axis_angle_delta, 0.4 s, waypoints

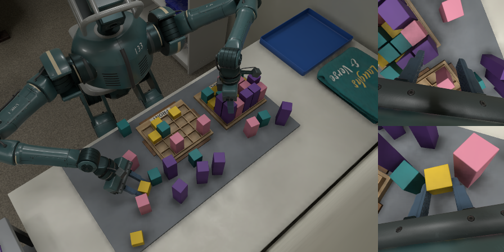R 487 -154 56, 50 50 -71, 70 -71 -1, 37. L 426 259 173, 15 8 -99, 75 -66 7, 57. Base. Camera 900 -227 1075, -45 29 -85, 53 85 1

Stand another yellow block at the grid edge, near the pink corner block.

right position: -1.0 1.4 8.2; rotation: 0.25 0.70 -0.67 26.4; gripper: 2.8
left position: 2.6 5.9 0.3; rotation: -0.24 0.24 0.94 10.3
base: 0.0 0.0 0.0
